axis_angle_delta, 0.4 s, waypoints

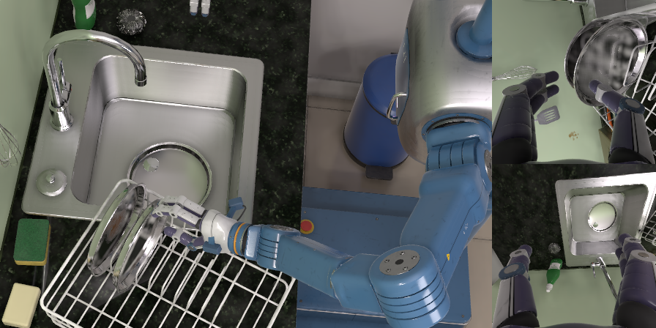R 579 -199 534, 0 0 -100, 1 100 0, 126, tips 0 -75 146, 12 74 147, -12 74 147. L 595 290 419, 88 -29 -38, -31 27 -91, 46, tips 0 32 145, 12 -31 146, -12 -31 147. Camera 518 914 1842, -4 -47 -88, -99 -8 8

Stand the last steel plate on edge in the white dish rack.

right position: 0.1 -0.1 -0.1; thumb: 0.0 0.0 0.0; index: 0.0 0.0 0.0; middle: 0.0 0.0 0.0
left position: 0.2 -2.0 1.0; rotation: -0.54 0.71 0.46 24.9; gripper: 4.5; thumb: 0.0 0.0 0.0; index: 0.0 -0.1 0.0; middle: 0.0 0.1 0.0
